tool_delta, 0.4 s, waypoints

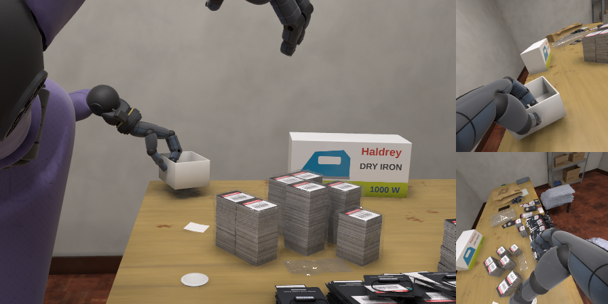R 27 -36 536, -2 65 76, 85 41 -32, 83, tips 17 -11 104, 26 92 107, 7 92 107. L -136 255 1034, 29 94 -18, -85 16 -50, 0, tips 17 -31 105, 26 -44 106, 7 -44 106. Camera 326, 0 21 98, 100 -1 0

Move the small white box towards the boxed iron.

R500500500 L526493507492505526500t501487496i500508496m500504498
